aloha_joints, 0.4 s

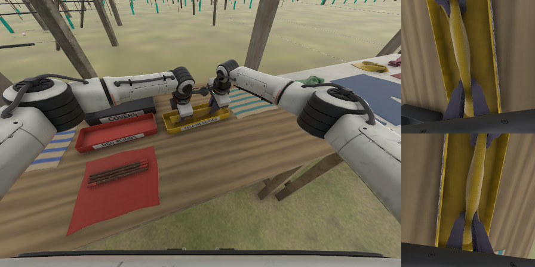R joints 83 7 -88 45 -102 64 -73, 696 -54 29, 35 15 -93, 86 35 38, 15. L joints 88 12 -98 67 69 -77 -9, 635 93 29, 35 14 -92, -86 -35 -38, 14. Torso joints 354. Base. Head 0 49. Camera 148 0 471, 66 0 -75, 0 -100 0
[1.528, 0.213, -1.707, 1.169, 1.199, -1.346, -0.150, 0.11, 1.451, 0.123, -1.540, 0.783, -1.776, 1.125, -1.273, 0.12, 0.354, 0.000, 0.000, 0.000, 0.000, 0.851]

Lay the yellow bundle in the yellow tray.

[1.520, 0.202, -1.719, 1.132, 1.157, -1.319, -0.152, 0.06, 1.436, 0.095, -1.536, 0.725, -1.791, 1.062, -1.297, 0.06, 0.354, 0.000, 0.000, 0.000, 0.002, 0.851]
